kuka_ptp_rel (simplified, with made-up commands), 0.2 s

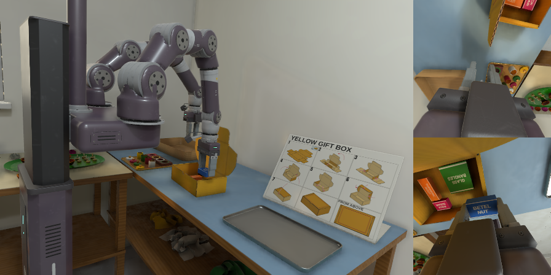R joints -16 38 33 95 -1 14 25, 408 -87 104, 0 0 -100, -13 -99 0, 63. L joints 3 47 19 70 0 46 -99, 547 213 185, -2 0 -100, -99 12 2, 29. Torso joints 772. Base. Camera -280 -881 435, 64 75 -18, 77 -63 9

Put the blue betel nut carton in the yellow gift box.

R: PTP_REL {A1 -5.15, A2 2.65, A3 -1.48, A4 -3.53, A5 -0.21, A6 2.34, A7 5.37}
R: GRIP(61.5)
L: PTP_REL {A1 -0.04, A2 0.02, A3 -0.01, A4 -0.03, A5 -0.02, A6 0.03, A7 0.05}
